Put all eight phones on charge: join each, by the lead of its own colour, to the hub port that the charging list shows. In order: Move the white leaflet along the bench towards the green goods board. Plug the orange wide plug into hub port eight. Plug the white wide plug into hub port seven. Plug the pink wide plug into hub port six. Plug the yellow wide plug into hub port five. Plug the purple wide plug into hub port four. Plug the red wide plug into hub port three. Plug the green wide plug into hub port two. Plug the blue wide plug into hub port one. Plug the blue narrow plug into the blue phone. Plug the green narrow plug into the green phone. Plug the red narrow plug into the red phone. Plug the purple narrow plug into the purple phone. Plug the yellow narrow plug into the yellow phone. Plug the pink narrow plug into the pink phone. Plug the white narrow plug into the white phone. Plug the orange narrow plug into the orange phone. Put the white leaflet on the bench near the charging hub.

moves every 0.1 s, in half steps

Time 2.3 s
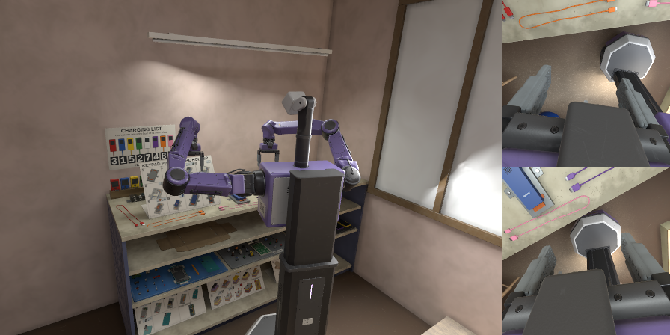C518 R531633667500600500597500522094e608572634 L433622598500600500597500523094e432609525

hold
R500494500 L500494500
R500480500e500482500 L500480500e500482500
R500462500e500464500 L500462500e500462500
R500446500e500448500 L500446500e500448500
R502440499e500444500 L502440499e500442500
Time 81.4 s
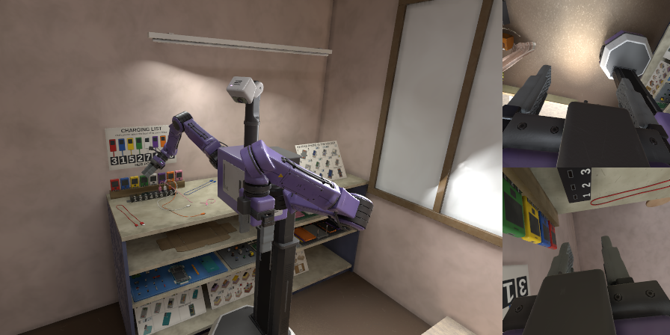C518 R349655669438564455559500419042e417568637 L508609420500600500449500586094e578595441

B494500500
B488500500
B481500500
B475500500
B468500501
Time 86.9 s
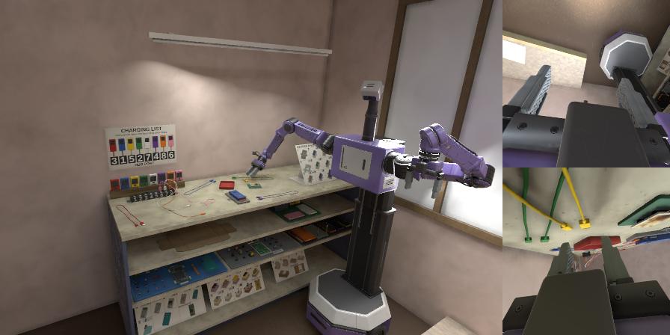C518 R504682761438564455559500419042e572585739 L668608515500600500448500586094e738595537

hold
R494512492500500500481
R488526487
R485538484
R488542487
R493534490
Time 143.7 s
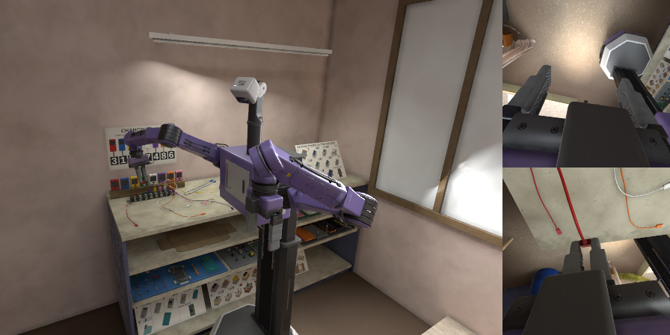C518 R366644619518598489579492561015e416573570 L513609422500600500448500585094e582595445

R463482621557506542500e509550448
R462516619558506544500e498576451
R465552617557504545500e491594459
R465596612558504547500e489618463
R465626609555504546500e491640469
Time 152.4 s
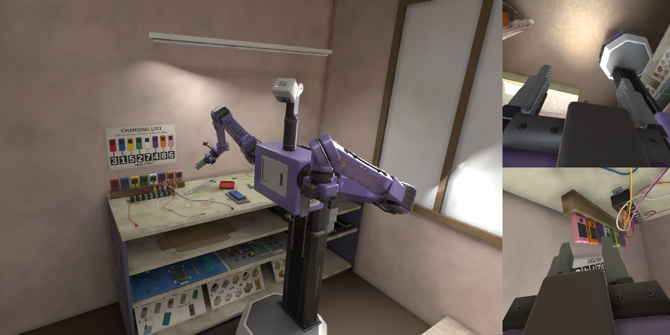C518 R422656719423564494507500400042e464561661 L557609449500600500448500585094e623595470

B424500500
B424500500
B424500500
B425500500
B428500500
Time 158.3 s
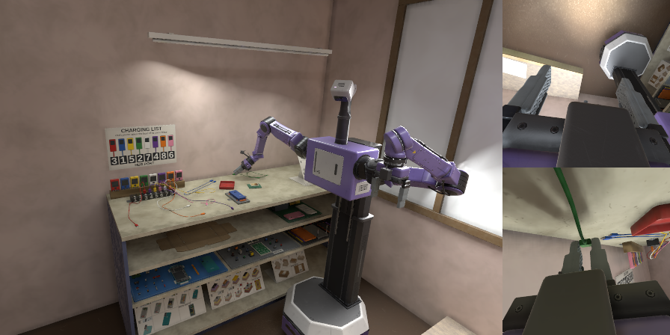C518 R478680769424565493510501401016e533581719 L625609491500600500448500585094e695595513

R506394501520496507500
R507378500528496507500
R510360500533494507500e506416425
R514350499536494508500e509418416
R516344501539494508500e514424412
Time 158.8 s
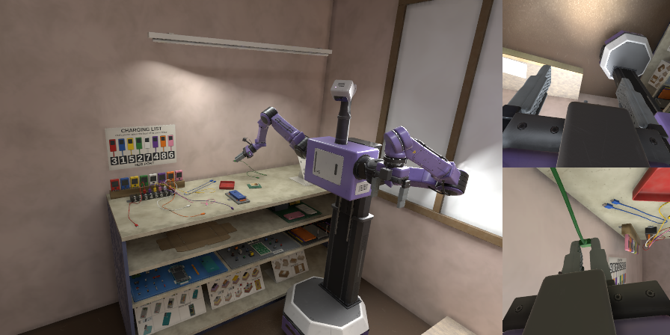C518 R480656769421562502512518402015e533564704 L625608491500600500448500585094e695595513

R514342499540494507500e518430411
R516344501539494505500e521438409
R517342500539494505500e522448410
R520342500540496503500e524458412
R520342500540496503500e524464416
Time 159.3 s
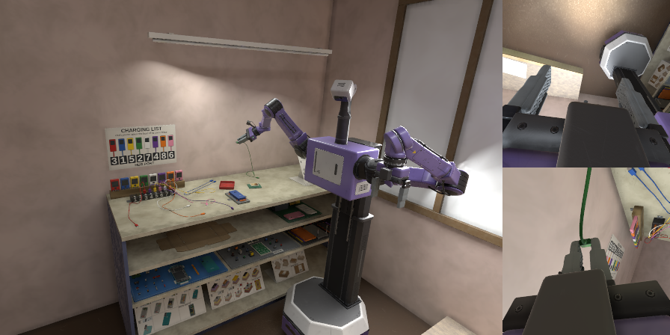C518 R484618769418555518515550414015e537551684 L625608491500600500448500585094e695595513

R520342500541496501500e524472422
R520342500541498501500e523478427
R522342499540498500500e522484433
R523342497540500500500e521488441
R526342498539498498500e520492450
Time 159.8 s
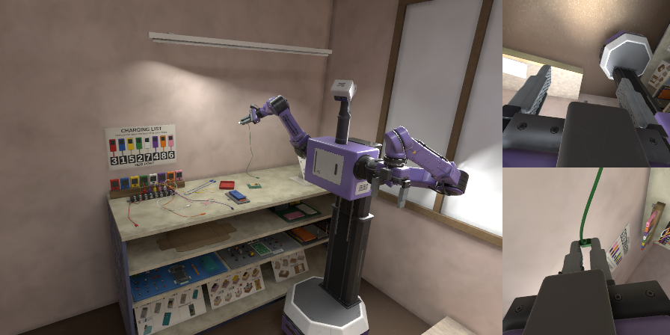C518 R489587769418548530516571431015e542546669 L625608491500600500448500585094e695595513

R526342498540500497500e519494458
R528342497539500495500e517494467
R528344497539502495500e515494474
R530344497539502495500e514494482
R532346496539504495500e514492489
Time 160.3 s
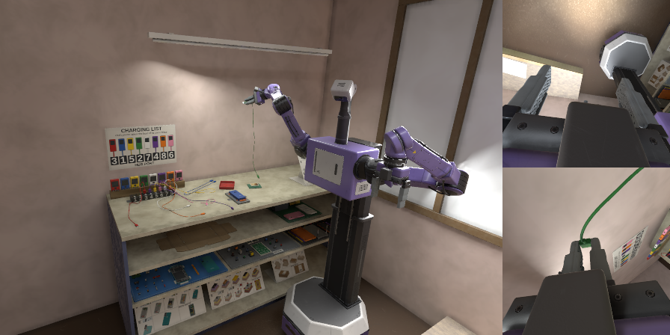C518 R495549768419538545519589458015e546545661 L625609491500600500448500585094e695595513

R544358492536504495500e518492491
R558376487531508494500e522490486
R587412479520510497500e528492474
R613444470512514499500e533492460
R638478463502516503500e537496447
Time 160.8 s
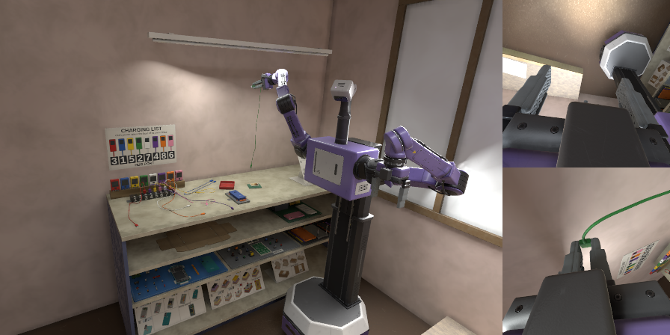C518 R510525765423531557520595476015e551543657 L625609491500600500448500585094e695595513

R650500459496518505500e541498441
R647512459494518505500e540500447
R633514464492516503500e536502458
R599512472494512502500e527502472
R565510483496508501500
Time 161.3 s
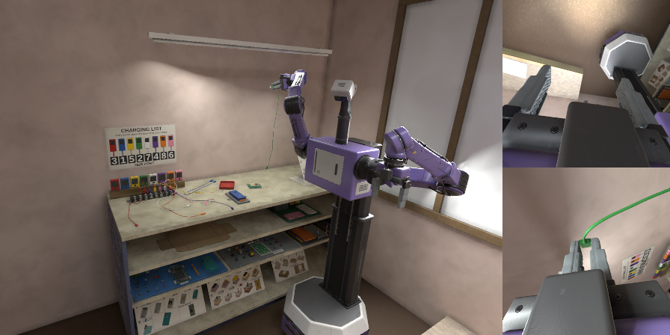C518 R540525756430529565513595471015e559543646 L626609491500600500448500585094e695595513

R532508493
hold
hold
hold
hold
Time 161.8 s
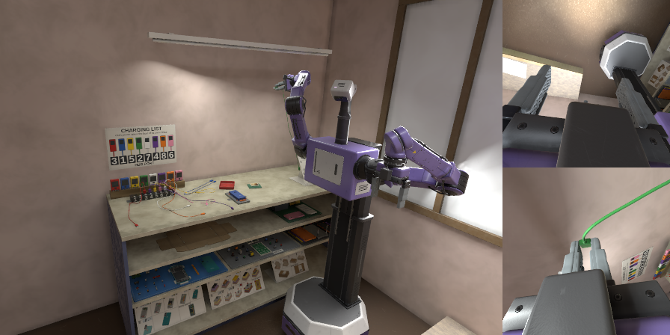C518 R544526755431530566513595470015e561543645 L625609491500600500448500585094e695595513

hold
B504500500
B513500500
B524500500
B534500500
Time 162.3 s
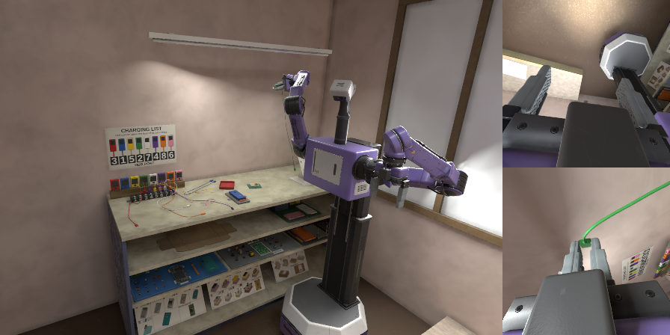C518 R542526754431530565512595470015e557543643 L623608489500600500448500585094e691595511

B543500500
B551500500
B559500500
B565500500
B569500499
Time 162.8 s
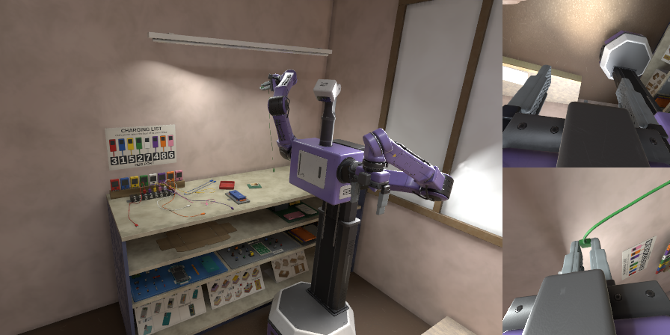C518 R518526739431530566512595470015e534543629 L599608475500600500448500585094e668595497

B572500499
B574500500
B574500500
B571500500
B568500500
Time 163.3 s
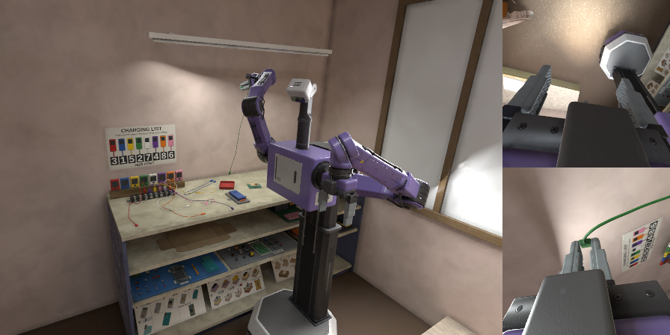C518 R486526720431530566513595470015e503543610 L567609456500600500448500586094e636595478

B563500500
B557500500
B549500499
B540500500
B531500500
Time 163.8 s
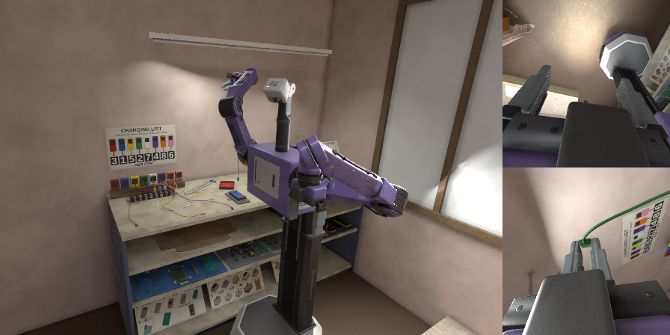C518 R462526705431530566513595470015e479543596 L543609441501600500448500586094e613595464

B520500500
B510500500
hold
hold
hold
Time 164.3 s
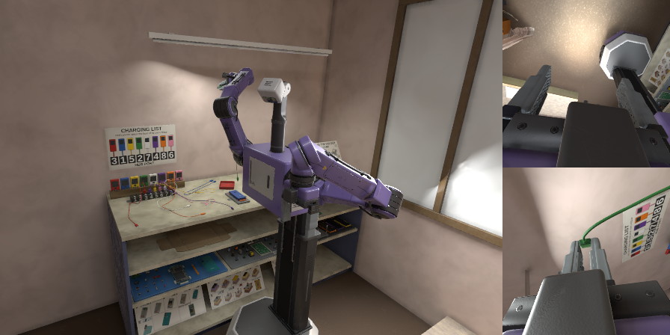C518 R458526703431530566513595470015e474543593 L539609439500600500448500586094e608595461

hold
hold
hold
hold
R501500502
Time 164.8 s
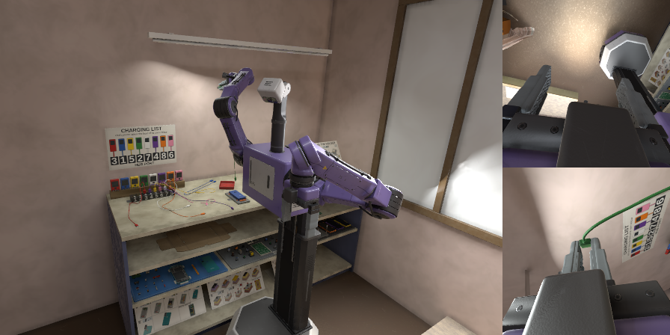C518 R458526703431530566513595470015e474543593 L539609439500600500448500586094e608595461

R489506496498496501500
R472512489496490501500
R442516476491480502500
R418514464485468504500e517494500
R395512451482458506500e524490505
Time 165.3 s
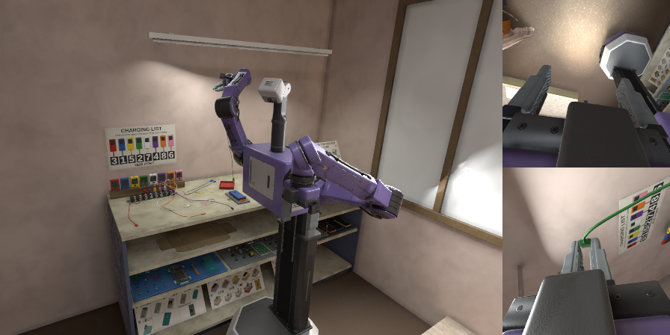C518 R450528700425532557515593467015e476543592 L539609439500600500448500586094e608595461

R384512440479452506500e528486511
R380530431478448507500e530486510
R385552424476446505500e513492510
R392574421476444505500e498496511
R401590419475444504500e481500514
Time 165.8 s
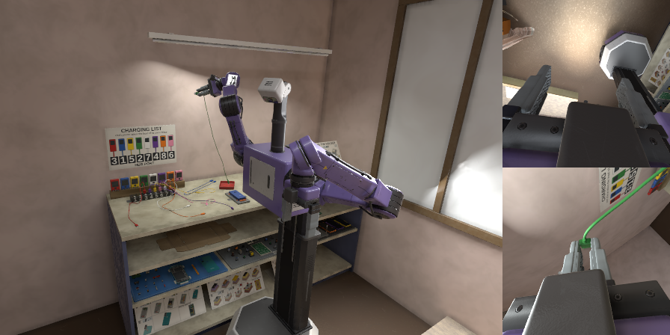C518 R425536685408535520525588460015e480541594 L539609439500600500448500586094e608595461

R410616420475446504500e482500516
R419640423475448504500e483496520
R424650427482452503500e481498524
R428644434492458499500e467502523
R423628448510472493500
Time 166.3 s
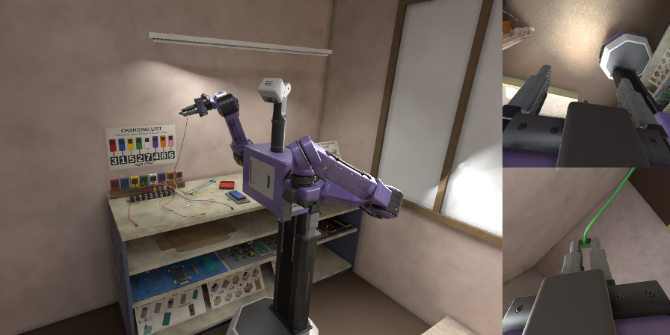C518 R409562670407533483537583458015e475541598 L539608439500600500448500586094e608595461

R413610461526486488500
R402594474544498485500
R397584480554504482500
R399580486560506480500
R402582489562506476500e422612431
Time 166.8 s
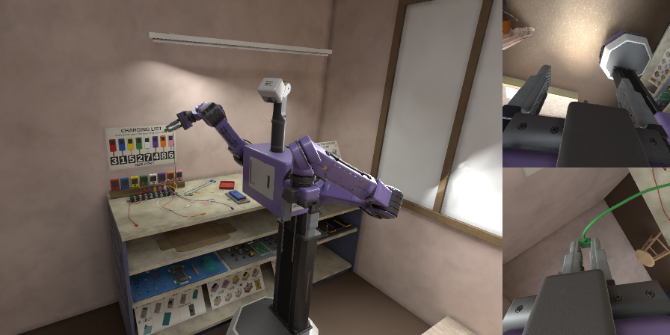C518 R386586662414549488550585486015e459553589 L539609439500600500448500586094e608595461

R406594491561504474500e426624436
R411606492561502471500e434634442
R416618491560500470500e447638450
R420624490559500468500e457640463
R426632488556498465500e469640469
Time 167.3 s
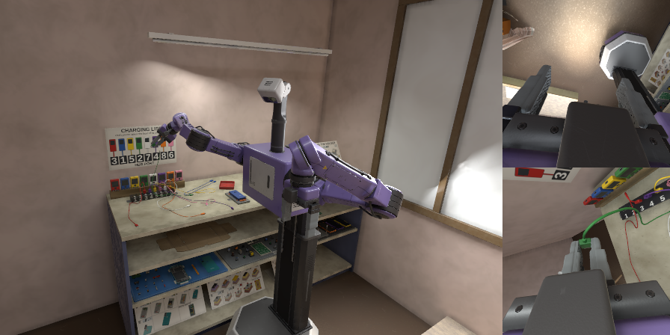C518 R369606661425565512566573518015e445581578 L539608439500600500448500586094e608595461

R429638486554496462500e476638481
R434652485551496459500e483636490
R435666484550494457500e485638506
R440676483549494455500e487632520
R444676482545492453500e488620534
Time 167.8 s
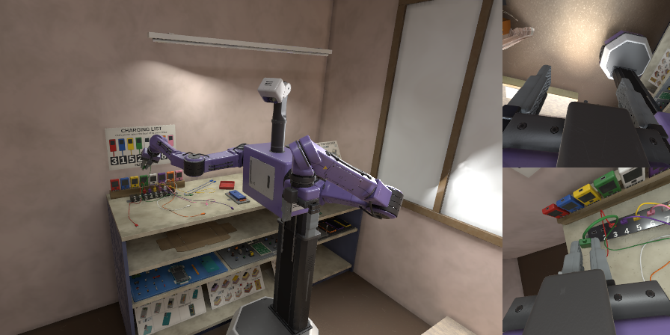C518 R352643657449576540583533544015e440611577 L539609439500600500448500586094e608595461

R450656483539494458500e487598545
R458628487531494464500e481570552
R464596502521496474500e479550556
R468572517512496483500
R470554533507498492500
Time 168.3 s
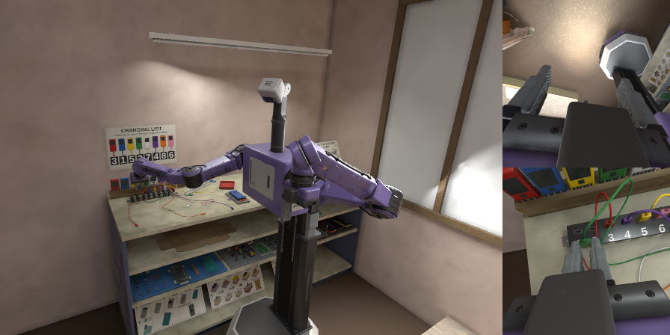C518 R343670656467577555586500551015e436626588 L539609439500600500448500586094e608595461

R472542539503498498500
R478532537
R483524528
R491512514
hold
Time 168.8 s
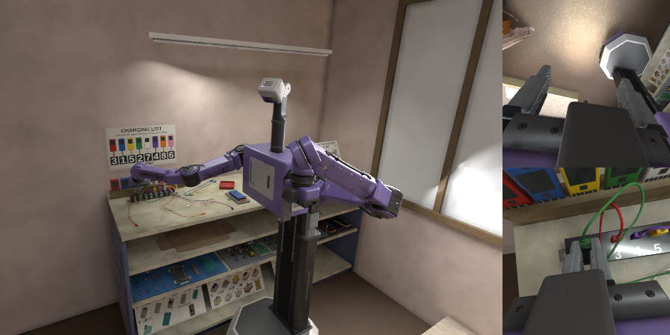C518 R338677663467576556586499552015e433628598 L539608439500600500448500586094e608595461

hold
hold
hold
R500506503498500501500
R500510503497500502500
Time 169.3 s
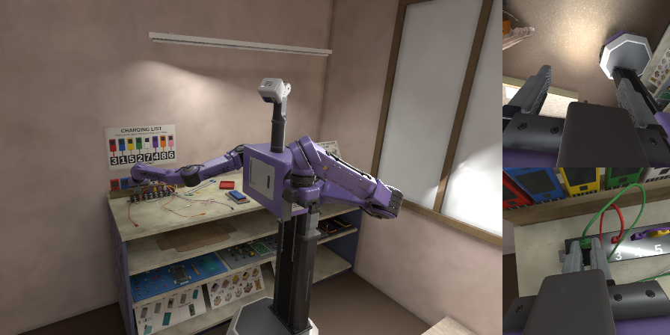C518 R338678663467576555585499552015e433628598 L539609439500600500448500586094e608595461

R504512505
R509508506497500502500
R513506508
R517502510
R516500511e507510492
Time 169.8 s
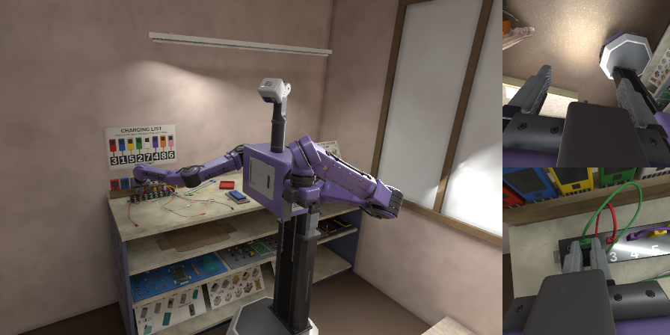C518 R341679664466577554585501552015e434629596 L539609439500600500448500586094e608595461

R513500508
R505500504
R500500500
hold
hold
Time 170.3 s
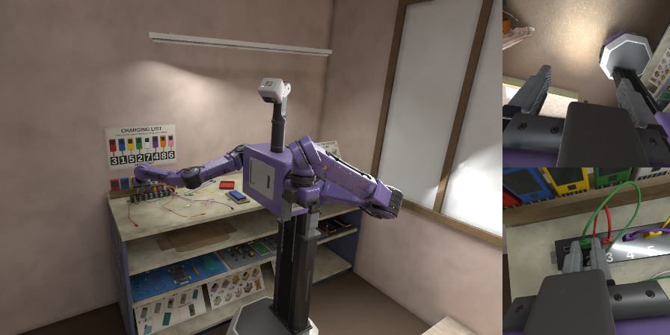C518 R342679665466577554585501552015e434630596 L539609439500600500448500586094e608595461

R500500500
R500504500
R500512500
R498520501499500498500
R498526501
R498532501
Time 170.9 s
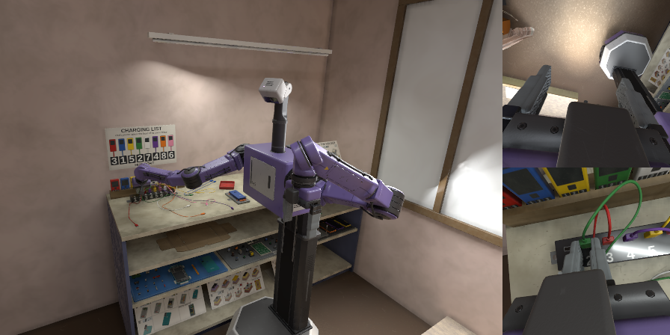C518 R341680665465576555585502552015e434630597 L540609438500600500448500586094e608595461

hold
hold
R500522500
R502514499498500497500
R502512499
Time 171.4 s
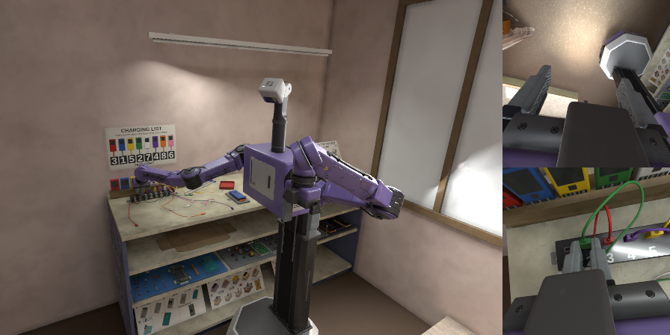C518 R341680665465575556585502552015e434631596 L539609439500600500448500586094e608595461

hold
hold
R502506499
R502502499
R502492499
R502482499
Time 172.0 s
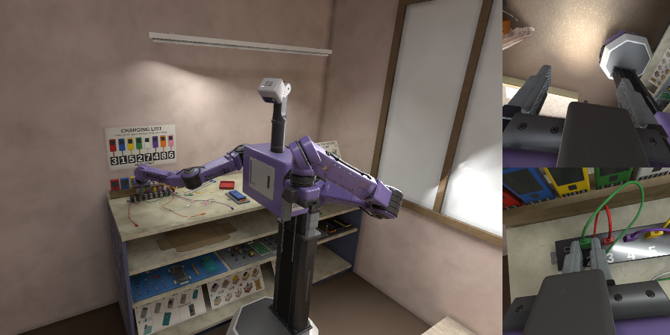C518 R341680665465576555585501552015e434630595 L539608439500600500448500586094e608595461

R500480500
hold
hold
hold
hold
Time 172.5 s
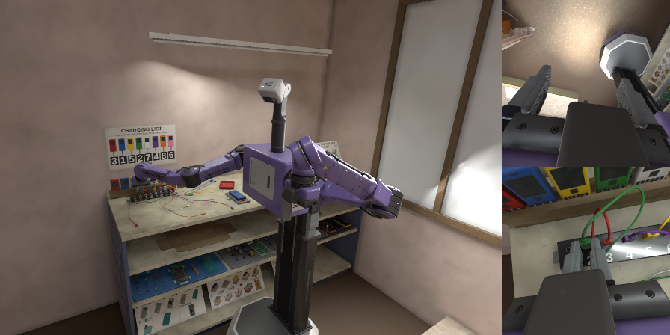C518 R341677665466576555585501552015e434629595 L539608439500600500448500586094e608595461

hold
R502500499504500502500
R502500499509500506500
R502502499518502511500e524540485
R500502500525502516500
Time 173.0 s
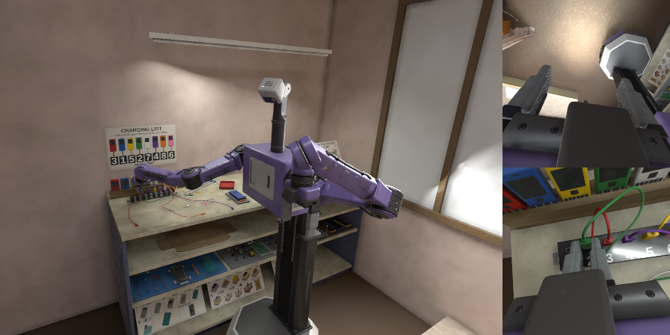C518 R342677665464573558586501552015e435631594 L539608439500600500448500586094e608595461

R502502499525500516500
R502500499520500513500
R502500499513500508500
hold
hold
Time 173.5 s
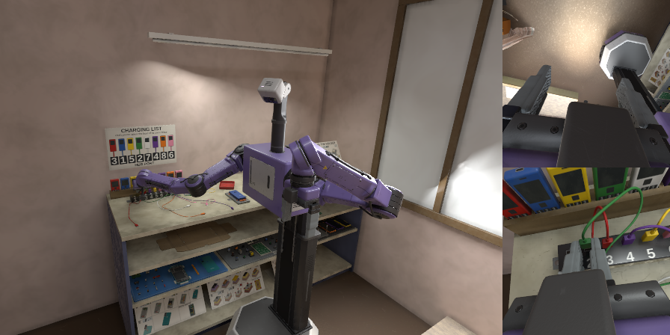C518 R342677664458561568586501551015e440639591 L539609439500600500448500586094e608595461

hold
R500506500498498501500
R500512503498498504500
R500516503
R500514503
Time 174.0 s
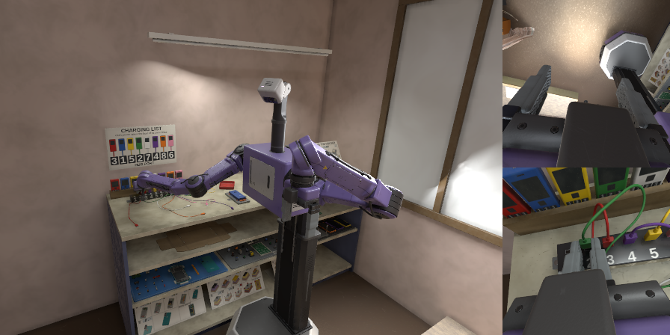C518 R342679665457561567585503552015e441639591 L539609439500600500448500586094e608595461

R500510500
R500508500497500500500
hold
hold
hold
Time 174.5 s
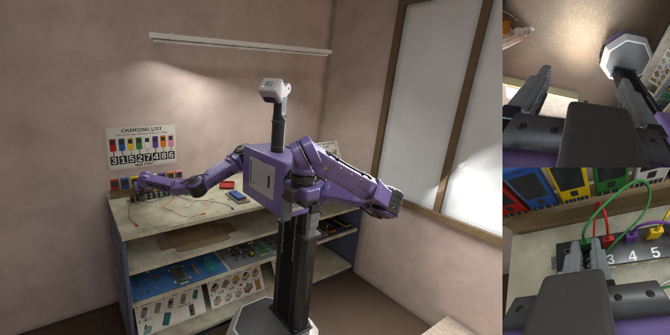C518 R342680665457561566585504552015e441639592 L539609439500600500448500586094e608595461

R500498500
R500496500500500500500
R496496505
R494498509
R496502511
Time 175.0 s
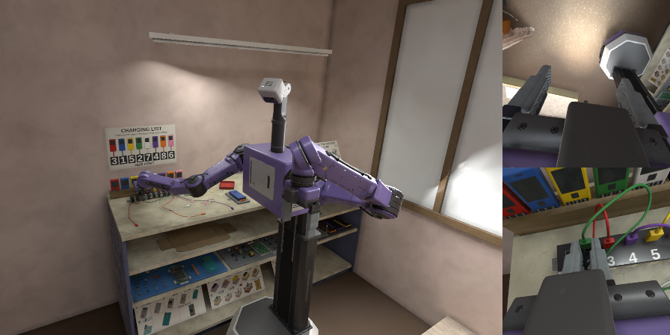C518 R341680665457561566585504552015e440639592 L539609439500600500448500586094e608595461

R498508507
R500514503
R500522503499500498500
R500528503498500497500e499512516
R498534504
